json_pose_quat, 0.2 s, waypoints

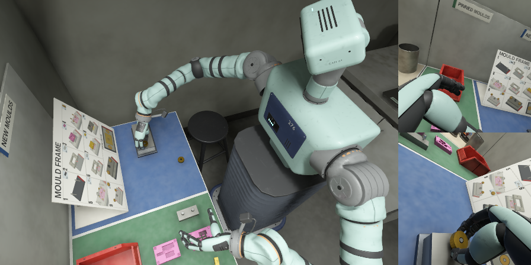R 527 -260 865, -1 -1 -100, 65 76 -1, 20, tips 11 23 104, 20 57 105, 5 55 105. L 438 164 1029, 21 -87 -44, -94 -30 15, 81, tips 13 10 103, 18 -89 104, 3 -89 105. Base. Camera 512 307 1682, -23 -54 -81, -94 34 4
{"right": {"position": [0.527, -0.260, 0.865], "rotation": [0.000, -0.348, -0.937, 0.007], "gripper": 0.020, "thumb": [0.011, 0.023, 0.104], "index": [0.020, 0.057, 0.105], "middle": [0.005, 0.055, 0.105]}, "left": {"position": [0.438, 0.164, 1.029], "rotation": [0.361, 0.709, -0.469, 0.384], "gripper": 0.081, "thumb": [0.013, 0.010, 0.103], "index": [0.018, -0.089, 0.104], "middle": [0.003, -0.089, 0.105]}, "base": [0.000, 0.000, 0.000]}

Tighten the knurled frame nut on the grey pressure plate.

{"right": {"position": [0.526, -0.259, 0.864], "rotation": [0.003, -0.561, -0.828, 0.002], "gripper": 0.005, "thumb": [0.015, 0.034, 0.101], "index": [0.019, 0.053, 0.104], "middle": [0.005, 0.050, 0.103]}, "left": {"rotation": [0.362, 0.709, -0.468, 0.384]}}
